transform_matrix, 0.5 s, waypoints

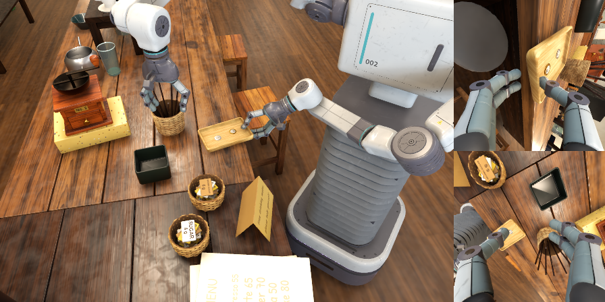R 548 -475 1029, 0 0 -100, 41 -91 0, 66, tips 0 -43 146, 12 40 147, -12 40 147. L 301 -369 803, 53 -61 -59, 39 -45 81, 27, tips 0 22 145, 12 -21 146, -12 -21 146. Camera 1017 95 1592, -54 -43 -72, -59 81 -4
right matrix: 0.914 0.406 -0.004 0.548 0.406 -0.914 0.003 -0.475 -0.003 -0.004 -1.000 1.029; gripper: 0.066; thumb: 0.000 -0.043 0.146; index: 0.012 0.040 0.147; middle: -0.012 0.040 0.147
left matrix: 0.755 0.385 0.531 0.301 0.656 -0.446 -0.609 -0.369 0.002 0.808 -0.589 0.803; gripper: 0.027; thumb: 0.000 0.022 0.145; index: 0.012 -0.021 0.146; middle: -0.012 -0.021 0.146

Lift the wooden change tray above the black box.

right matrix: 0.836 0.549 0.001 0.549 0.549 -0.836 0.000 -0.474 0.001 0.001 -1.000 1.029; thumb: 0.000 -0.042 0.146; index: 0.012 0.041 0.147; middle: -0.012 0.041 0.147
left matrix: 0.714 0.346 0.609 0.296 0.700 -0.353 -0.620 -0.348 0.000 0.869 -0.495 0.805; gripper: 0.006; thumb: 0.000 0.012 0.143; index: 0.012 -0.012 0.144; middle: -0.012 -0.012 0.144
